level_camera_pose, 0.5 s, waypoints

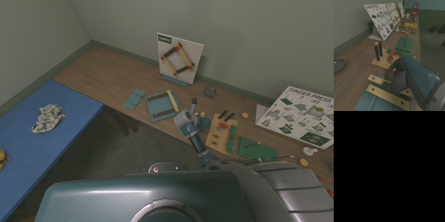R 224 649 290, 23 82 52, 92 0 -39, 21, tips 15 22 124, 15 72 126, 7 44 74, -10 40 66, -21 39 59. Base. Head -4 62. Camera 766, 0 88 47, 100 0 0
R556662323523582552592500461021t500500500i500500500m500500500r500500500l500500500 B500500500 E500500

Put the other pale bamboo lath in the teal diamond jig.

R561668319524583551591500458021t499500500
